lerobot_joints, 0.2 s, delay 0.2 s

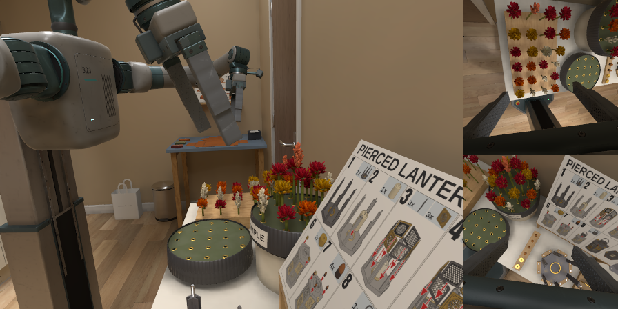R joints 103 79 -84 125 -85 84 -158, 514 -390 417, 34 16 -93, 43 -90 0, 128. L joints 90 59 -80 116 108 -86 68, 507 248 350, -8 -32 -95, 20 -93 29, 128. Torso joints 842. Base. Camera 574 -819 475, -8 97 -23, 100 7 -5
{"right_j1.pos": 103.4, "right_j2.pos": 78.6, "right_j3.pos": -83.6, "right_j4.pos": 125.1, "right_j5.pos": -85.0, "right_j6.pos": 83.7, "right_j7.pos": -157.9, "right_grip.pos": 100, "left_j1.pos": 90.0, "left_j2.pos": 59.3, "left_j3.pos": -80.3, "left_j4.pos": 116.1, "left_j5.pos": 108.2, "left_j6.pos": -85.7, "left_j7.pos": 68.4, "left_grip.pos": 100, "t1.pos": 841.8, "forward.pos": 0.0, "left.pos": 0.0, "turn_left.pos": 0.0}

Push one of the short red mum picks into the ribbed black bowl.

{"right_j1.pos": 103.5, "right_j2.pos": 78.5, "right_j3.pos": -83.6, "right_j4.pos": 125.1, "right_j5.pos": -84.9, "right_j6.pos": 83.7, "right_j7.pos": -157.9, "right_grip.pos": 100, "left_j1.pos": 99.8, "left_j2.pos": 52.2, "left_j3.pos": -90.1, "left_j4.pos": 116.2, "left_j5.pos": 105.9, "left_j6.pos": -86.7, "left_j7.pos": 71.2, "left_grip.pos": 100, "t1.pos": 841.3, "forward.pos": 0.0, "left.pos": 0.0, "turn_left.pos": 0.0}
